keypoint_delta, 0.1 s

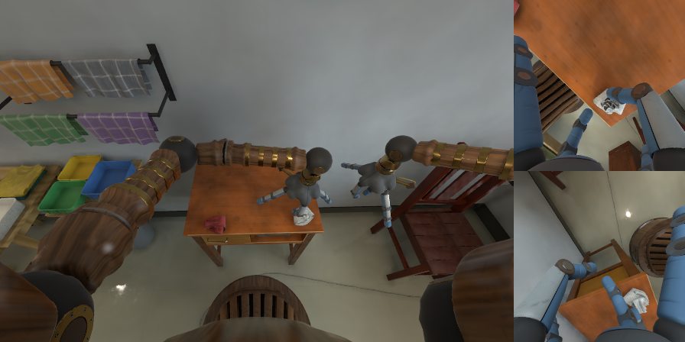R 435 745 411, 0 100 0, -95 0 -33, 20, tips 0 -20 179, 145 0 158, 0 20 179, -146 0 157. L 146 755 375, -12 99 0, -6 0 100, 45, tips 0 32 179, 144 0 159, 0 -32 179, -146 0 157. Base. Head 0 54. Camera 862, -1 81 58, 100 1 0

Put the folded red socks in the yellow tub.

R500500500504500501496500498t500500500i500500500m500500500r500500500 L469498501505501503503499494t500501500i502500499m500500500r500500501 B500500500
